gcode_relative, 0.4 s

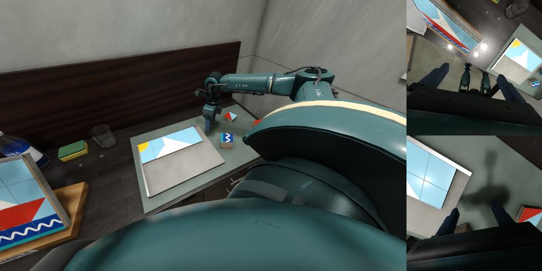R 422 -437 62, 2 3 -100, 41 -91 -2, 72. L 462 122 375, 0 0 -100, 1 -100 0, 110. Base. Head -45 46. Camera 87 -57 501, 49 -49 -72, -70 -71 0

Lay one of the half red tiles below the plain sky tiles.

T1 G91 G1 X-3.2 Y-73.1 Z0.0 A-1.2 B1.0 C32.2 S72.8
